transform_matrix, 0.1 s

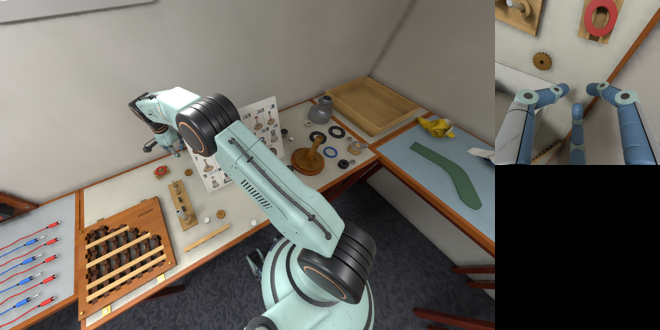R 610 234 90, 4 -6 -100, 100 -8 4, 30, tips 0 -23 147, 20 12 146, -20 11 147. Base. Camera 34 177 693, 48 -27 -83, -48 -88 0
matrix: 0.078 0.996 0.036 0.610 0.995 -0.076 -0.057 0.234 -0.054 0.040 -0.998 0.090; gripper: 0.030; thumb: 0.000 -0.023 0.147; index: 0.020 0.012 0.146; middle: -0.020 0.011 0.147
base: 0.000 0.000 0.000

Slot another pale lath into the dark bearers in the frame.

matrix: 0.078 0.996 0.036 0.612 0.995 -0.076 -0.057 0.226 -0.054 0.040 -0.998 0.091
